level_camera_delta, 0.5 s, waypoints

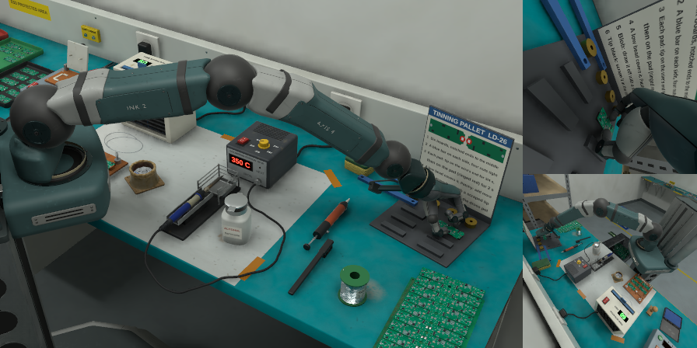R 405 908 1020, 33 85 -42, 80 -1 61, 10, tips 18 28 106, 18 64 107, 7 43 73. Base. Camera 917, 0 60 80, 100 0 0

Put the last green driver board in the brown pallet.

R500500500500500500496t500503499i500498499m500500494 B500500500
